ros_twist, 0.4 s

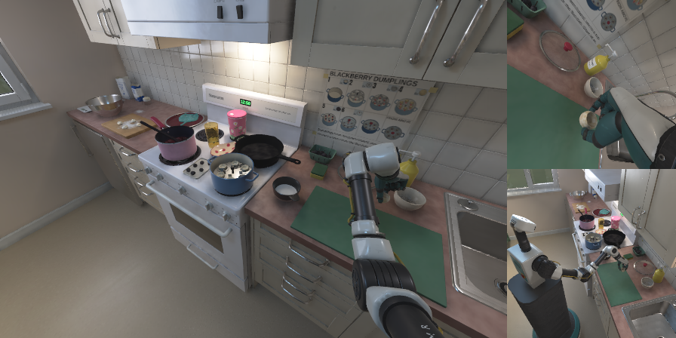R 568 -438 1069, -18 -18 -97, 70 -71 0, 18, tips 15 24 124, 16 70 125, 7 44 66, -10 41 60, -21 40 54. Base. Head 2 38. Camera 73 -10 1565, 79 3 -61, 3 -100 -1

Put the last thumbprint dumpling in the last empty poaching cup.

twist: {linear: {x: 0.010, y: 0.008, z: -0.002}, angular: {x: -0.01, y: 0.01, z: 0.00}}
gripper: {position: 0.003}
thumb: {thumb_x: 0.000, thumb_y: 0.000, thumb_z: 0.000}
index: {index_x: 0.000, index_y: 0.000, index_z: 0.000}
middle: {middle_x: 0.000, middle_y: 0.000, middle_z: 0.000}
ring: {ring_x: 0.000, ring_y: 0.000, ring_z: 0.000}
little: {little_x: 0.000, little_y: 0.000, little_z: 0.000}
cmd_vel: {linear: {x: 0.073, y: 0.161}, angular: {z: 0.458}}
head: {pan: 0.00, tilt: 0.00}
